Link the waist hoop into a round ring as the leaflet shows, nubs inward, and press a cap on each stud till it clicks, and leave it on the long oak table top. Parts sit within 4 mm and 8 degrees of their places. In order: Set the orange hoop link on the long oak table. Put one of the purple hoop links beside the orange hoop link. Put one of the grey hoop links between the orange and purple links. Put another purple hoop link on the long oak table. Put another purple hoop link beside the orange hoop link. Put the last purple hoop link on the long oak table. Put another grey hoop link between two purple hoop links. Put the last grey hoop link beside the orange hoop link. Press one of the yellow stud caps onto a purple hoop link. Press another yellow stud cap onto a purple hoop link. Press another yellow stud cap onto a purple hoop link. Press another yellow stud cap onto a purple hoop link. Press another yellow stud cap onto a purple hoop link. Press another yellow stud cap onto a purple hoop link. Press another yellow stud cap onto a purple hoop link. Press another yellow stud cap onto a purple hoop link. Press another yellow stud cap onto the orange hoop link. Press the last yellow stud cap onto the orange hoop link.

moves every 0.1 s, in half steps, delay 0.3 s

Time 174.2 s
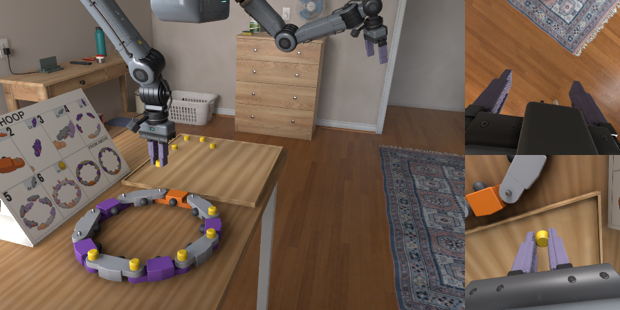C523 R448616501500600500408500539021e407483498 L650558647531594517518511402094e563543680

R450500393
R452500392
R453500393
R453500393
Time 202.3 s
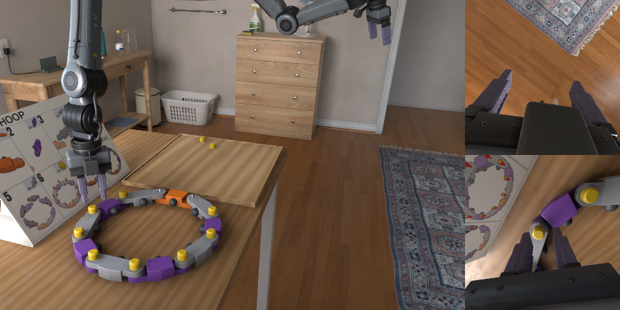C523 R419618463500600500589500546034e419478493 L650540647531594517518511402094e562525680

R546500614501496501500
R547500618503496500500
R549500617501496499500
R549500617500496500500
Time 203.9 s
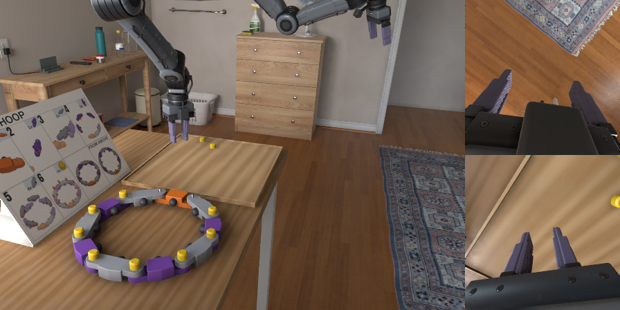C523 R460616561500600500582500557034e433501495 L650540647531594517519511402094e562525680

R538504596e486594589
R530512576500498500500e474574584
R522516558500498500500e478550565
R515514537500498500500e489530543
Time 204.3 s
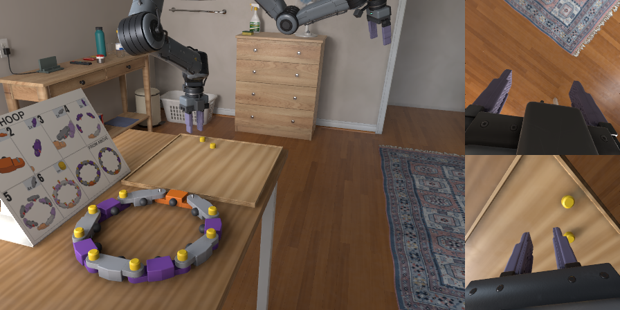C523 R472617588500600500580500560034e442529514 L650540647531594517519511402094e562525680

R512510522e496516524
R507506510
R500502503
hold
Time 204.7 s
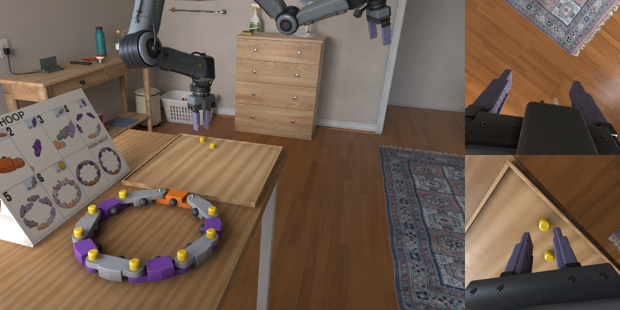C523 R475620597500600500580500561034e439537524 L650540647531594517519511402094e562525680

hold
R500514500e503500500
R500528500e504498499
R500536500
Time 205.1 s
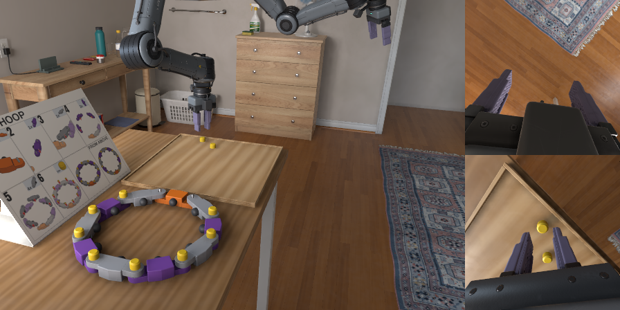C523 R475620597500600500580500561034e440537524 L650540647531594517519511402094e562525680

R501536499
R501530499
R500520500
hold
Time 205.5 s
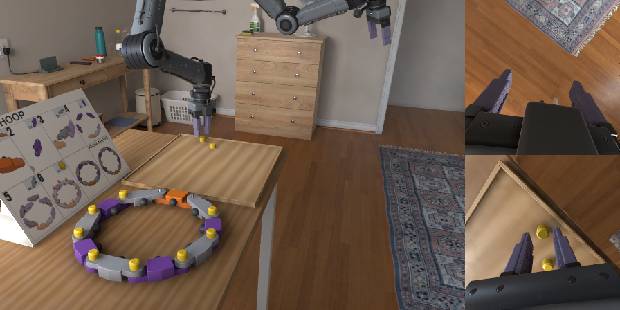C523 R475627597500600500580500561034e441536524 L650540647531594517519511402094e562525680

hold
R500500500
R500500500500500500466
hold
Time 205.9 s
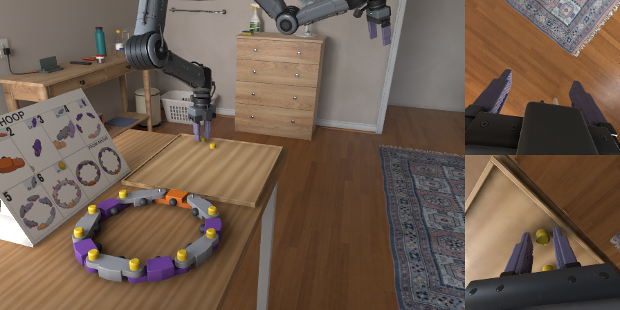C523 R475630597500600500580500561034e443537524 L650540647531594517519511402094e562525680

hold
R500500500
hold
hold
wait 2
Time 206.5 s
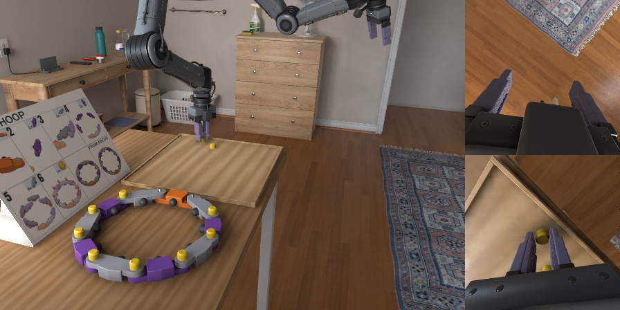C523 R475630597500600500580500561021e443537524 L650540647531594517519511402094e562525680

R500486500
R500470500
R499456501
R500450497
R500458475e448492502
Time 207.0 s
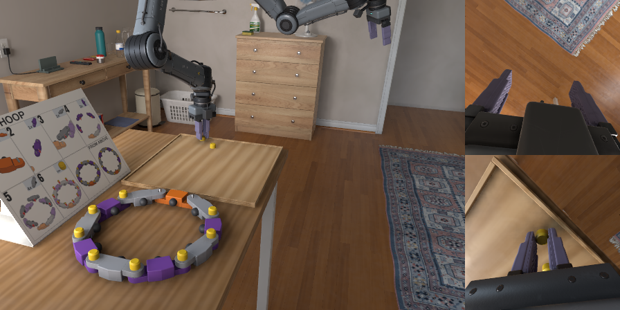C523 R476627597500600500580500561020e441536524 L650540647531594517519511402094e562525680

R501470448e450480488
R502480418e464464465
R504488398e477448447
R504494384e483436437
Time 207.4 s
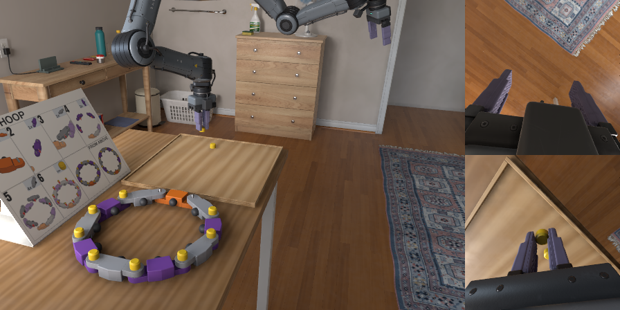C523 R475618594500600500580500561020e434535524 L650541647531594517519511402094e562525680

R502498377e486428434
R504498373e488424438
R504498373e491424446
R505498374
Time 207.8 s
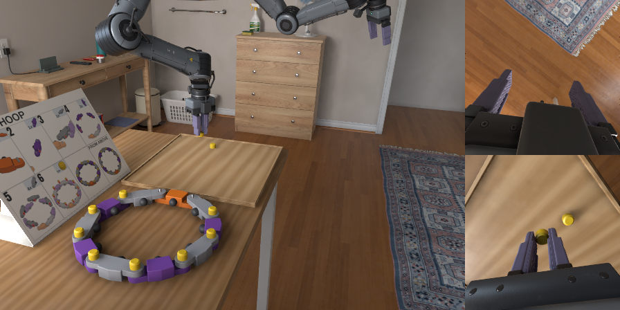C523 R476616567500600500580500561020e427520510 L650540647531594517519511402094e562525680

R504500373
R504500373
R505500374
R502500374
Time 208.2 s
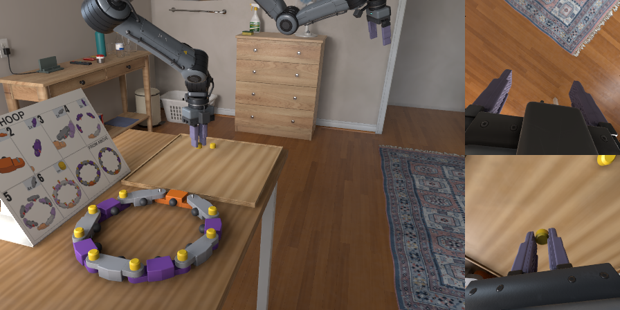C523 R477616538500600500580500561020e425504499 L650540647531594517518511402094e562525680

R502500374
R504500373
R504502375
R504506390
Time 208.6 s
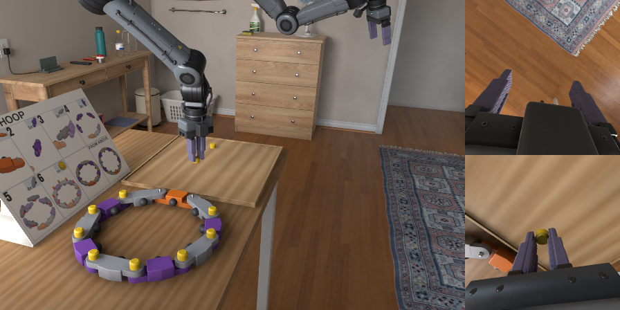C523 R477616514500600500580500561020e424496496 L650540647531594517518511402094e562525680

R501510409
R502508435
R501506456
R501512479
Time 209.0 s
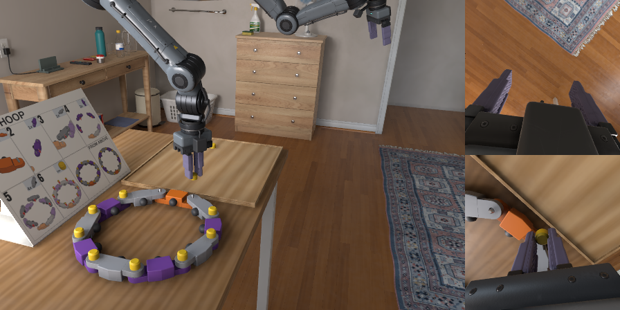C523 R478617486500600501580499561020e426494494 L650540647531594517519511402094e562525680

R500520494
R499520501
R500514500
hold
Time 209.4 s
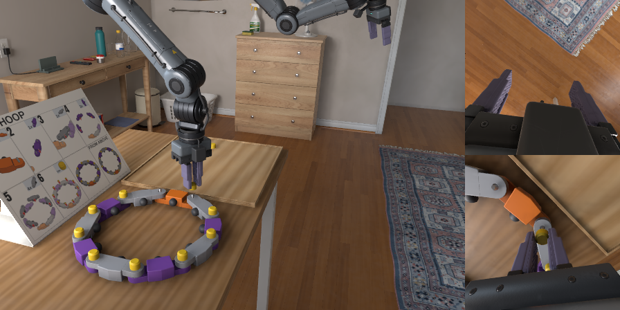C523 R478619480500600500580500561020e427496495 L650540647531594517519511402094e562525680

hold
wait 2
R499502499
R499506499
R500508500
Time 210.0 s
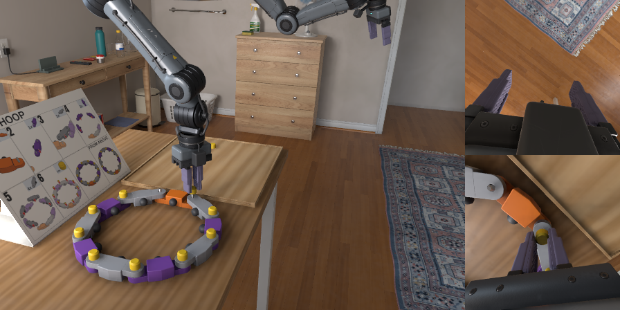C523 R478621480500600500580500561020e428498495 L650540647531594517519511402094e562525680

R501510501
R501512501
R500512500
R500510500
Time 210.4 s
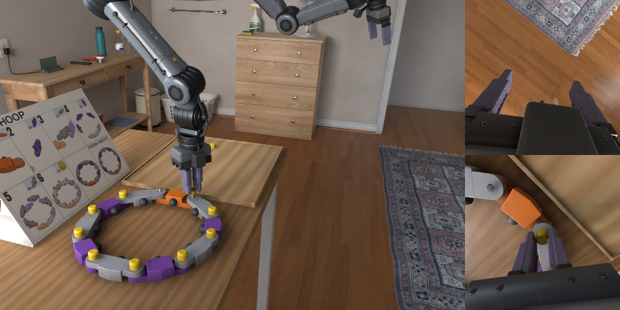C523 R478623479500600500580500561020e428499496 L650540647531594517519511402094e562525680

R500510500
R500512500
hold
R500500500
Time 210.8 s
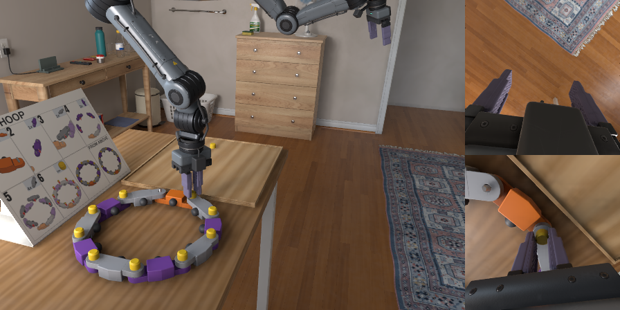C523 R478625479500600500580500561020e429501496 L650540647531594517519511402094e562525680

hold
hold
hold
hold
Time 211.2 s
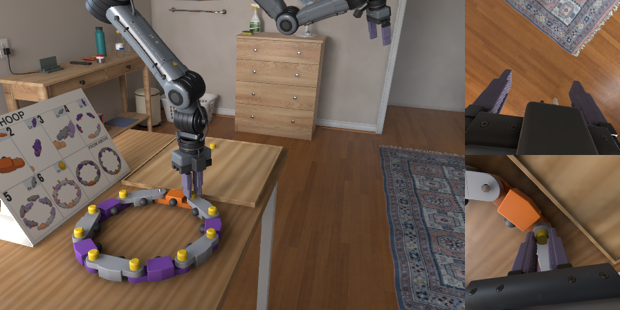C523 R478625479500600500580500561020e429501496 L650541647531594517519511402094e562525680

hold
R499500501
R499500501500500500513
hold
R499500499
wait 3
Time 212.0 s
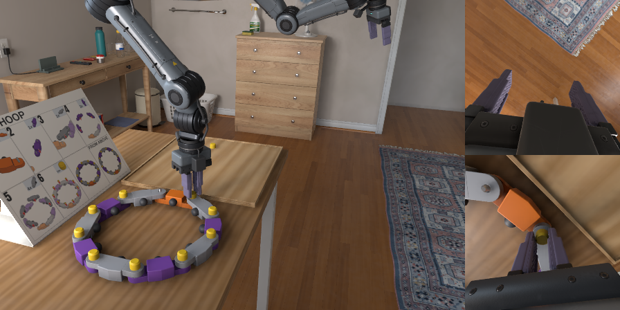C523 R478625480500600500580499561020e429501496 L650540647531594517519511402094e562525680

R501498501
R501482501
R501466504
R502466521
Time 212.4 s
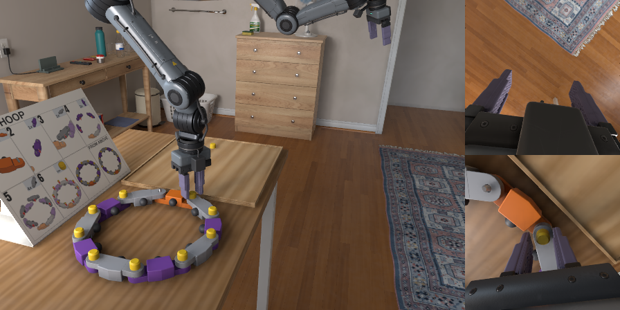C523 R478625479500600500580500561033e429501496 L650540647531594517519511402094e562525680

R502474547500502500500
R505484575500504500500
R507490593500504500500
R509494609500504500500
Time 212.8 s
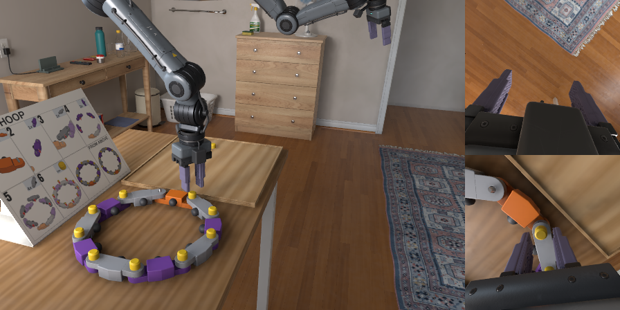C523 R478619483500600500580500560033e426496495 L650540647531594517518511402094e562525680

R509498617501506501500
R509502620501506501500
R510502619500506500500
R510500619500506500500
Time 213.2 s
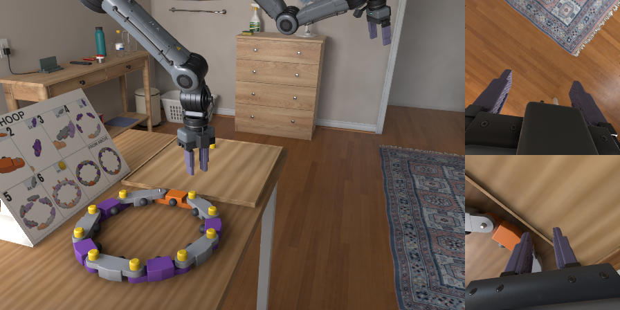C523 R480616501500600500581500558033e425496495 L650540647531594517519511402094e562525680

R509500617500506500500
R509500617500506500500e517556528
R508500619500506500500
R510500619500506500500
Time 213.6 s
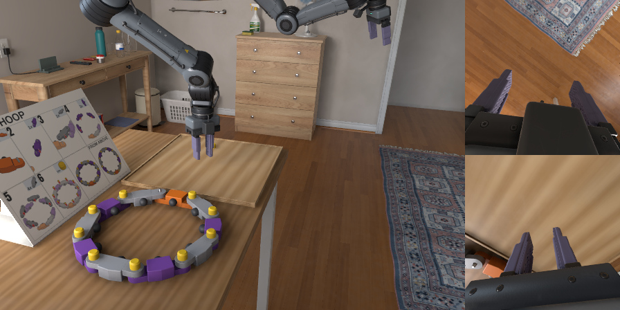C523 R482617528500600500584500554033e425505499 L650540647531594517519511402094e562525680

R510502619500506500500
R509502609500504500500
R507504596500504500500
R505510578e495554565
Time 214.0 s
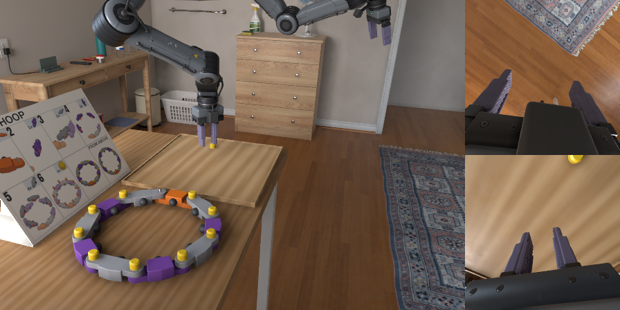C523 R484616554500600500587500550033e429519507 L650540647531594517519511402094e562525680

R504516559500502500500e480542561
R501516540501502501500e482524541
R502512521500502500500e492512523
R503506508e496504507
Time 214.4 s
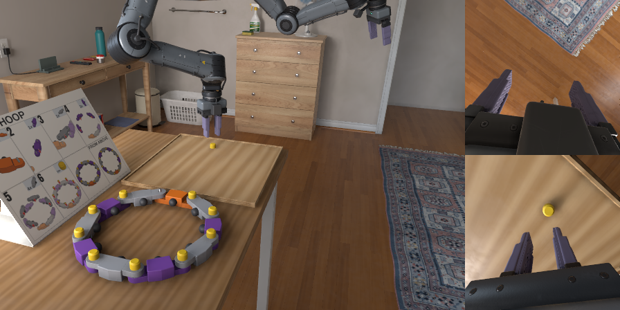C523 R486618576500600500588500547033e432533521 L650540647531594517519511402094e562525680

hold
hold
hold
R501514499
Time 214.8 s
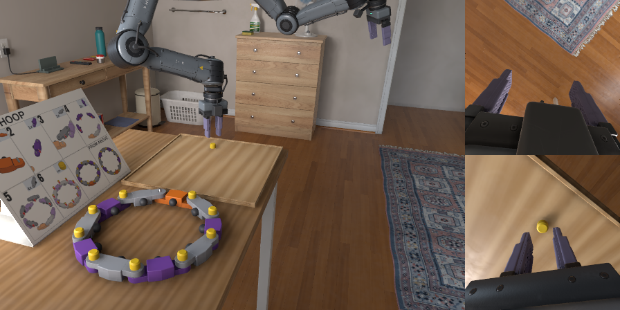C523 R486620582500600500589500546033e429536528 L650540647531594517519511402094e562525680

R501530499
R501538499
R500538500
R500532500
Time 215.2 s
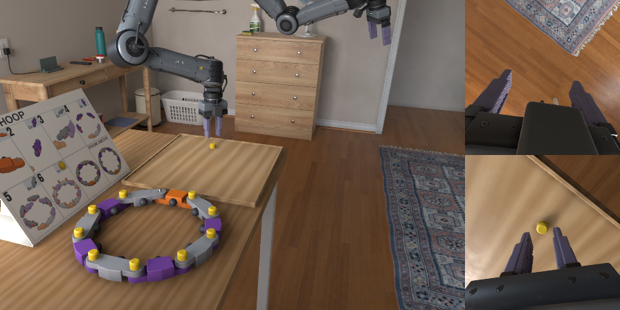C523 R486622582500600500589500546033e430536527 L650540647531594517519511402094e562525680

R500522500
R500510500
hold
hold
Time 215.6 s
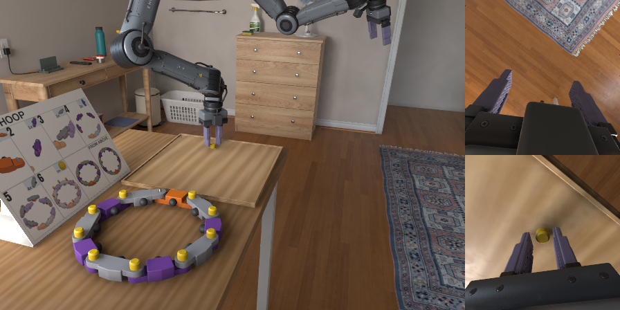C523 R487630581500600499589500546033e433536525 L650540647531594517519511402094e562525680

R500500500500500500466
hold
hold
hold
hold
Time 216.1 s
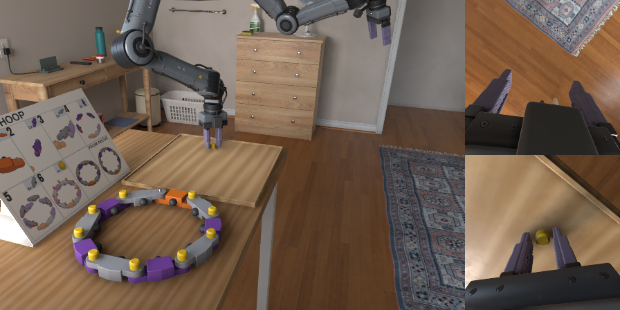C523 R486631581500600500589500546033e433536525 L650540647531594517519511402094e562525680

hold
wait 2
R500484500
R500466500
R500452500e486500506
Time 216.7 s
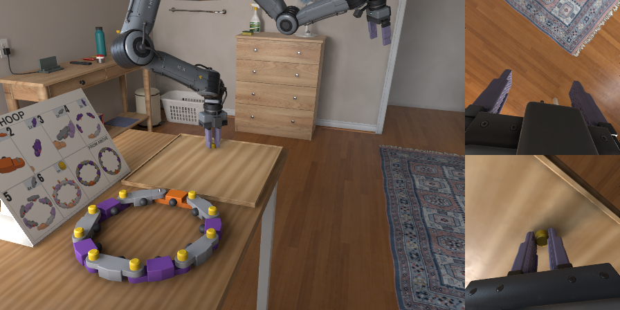C523 R486631582500600500589500546021e433536525 L650540647531594517519511402094e562525680

R499446499500502500500e472504520
R494456477500508500500e445500528
R482472455501518501500e434488522
R473482427499530501500e429472507
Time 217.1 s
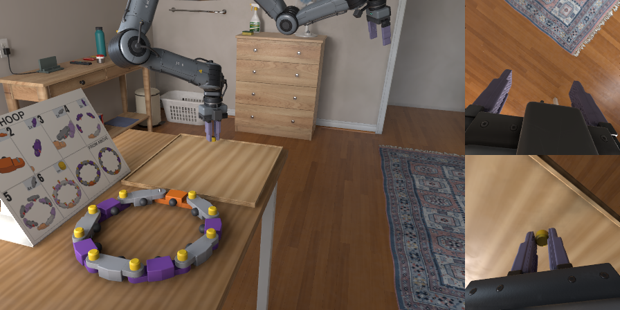C523 R487621581500600500589500546021e429536527 L650540647531594517519511402094e562525680

R469488406499536501500e432458490
R464494393500540500500e442446468
R461496385499546499500e440444476
R463496383499546499500e443452492
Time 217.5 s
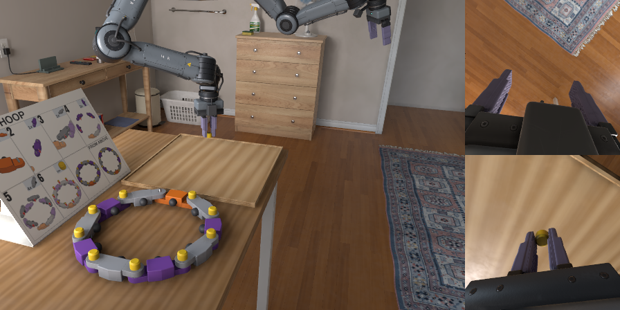C523 R481616567500600500596500527021e414530529 L650540647531594517518511402094e562525680

R461498385500546500500e444468521
R460498383500546500500e452480532
R459500385499546501500e465494536
R461500382497546500500e481512543
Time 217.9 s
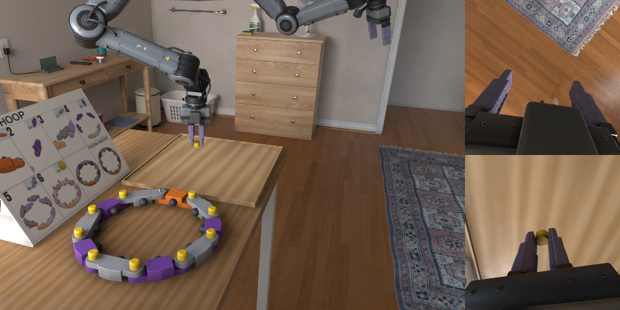C523 R473616541500600500600500492021e401520528 L650540647531594517518511402094e562525680

R461500382499546501500e492512528
R460500383499546501500
R464500385500546500500
R466506397500540500500
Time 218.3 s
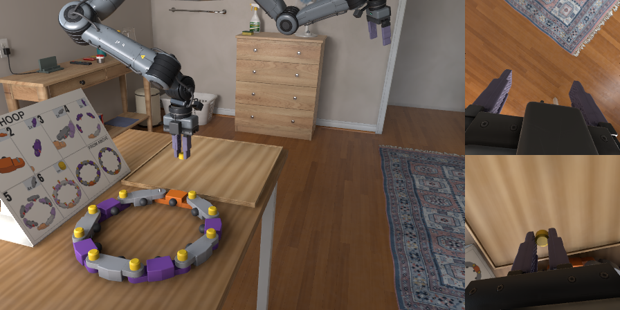C523 R463616515500600501590500457021e396520535 L650540647531594517518511402094e562525680

R472512417499532501500
R481514439497524500500
R488512458497516500500e513512498
R493516479500508500500e514520508
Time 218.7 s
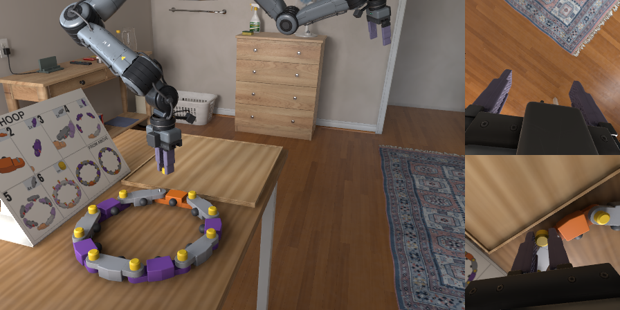C523 R456616494500600501575501434021e398520532 L650540647531594517518511402094e562525680

R499520496e513520515
R500520503e510518515
R500514500e507514513
hold
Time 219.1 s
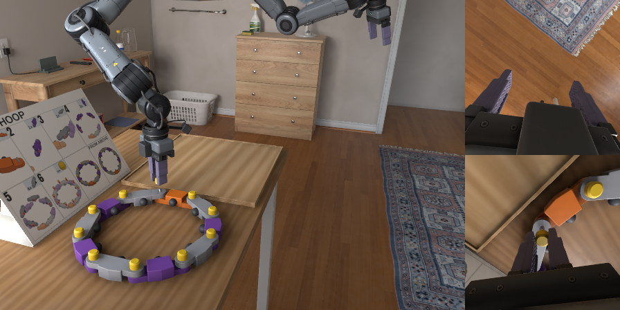C523 R454620487500600501567500426021e402524532 L650540647531594517518511402094e562525680

hold
hold
hold
R501502501
